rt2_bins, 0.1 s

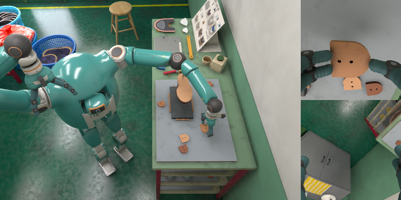R 256 -178 572, 20 1 -98, 0 100 1, 126, tips 0 -75 146, 12 74 147, -12 74 147. L 573 413 98, -1 1 -100, 83 -55 -1, 50, tips 0 34 132, 12 -33 132, -12 -33 132. Base. Camera 851 -198 1225, -46 36 -81, 64 77 -2

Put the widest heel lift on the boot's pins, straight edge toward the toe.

0 128 128 128 128 128 128 0 128 128 128 128 128 128 128 128 128 127 129 141 128 128 154 185 128 128 128 128 128 128 128 128 128 128 128 128
